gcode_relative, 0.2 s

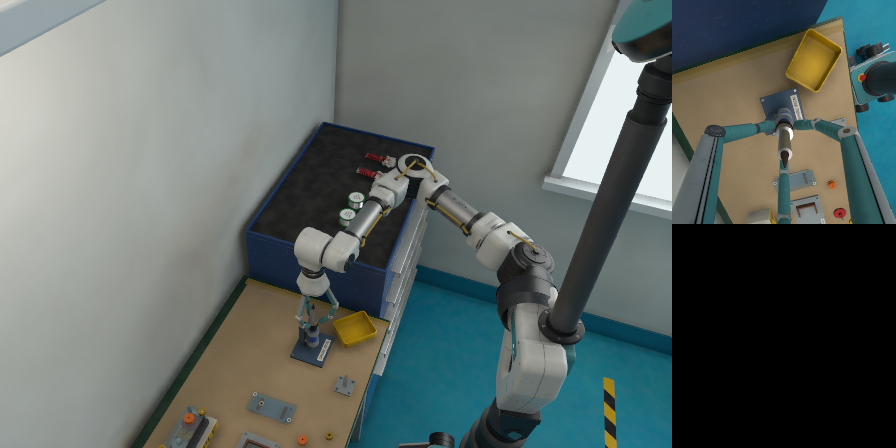R 551 -140 140, -1 0 -100, -58 82 0, 33, tips 0 -22 199, 20 12 200, -19 11 200. Camera 357 721 1340, 12 -72 -69, -98 -20 4

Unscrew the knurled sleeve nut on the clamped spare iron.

G91 G1 X0.1 Y0.3 Z-0.2 A0.1 B-0.1 C-22.7 S33.1
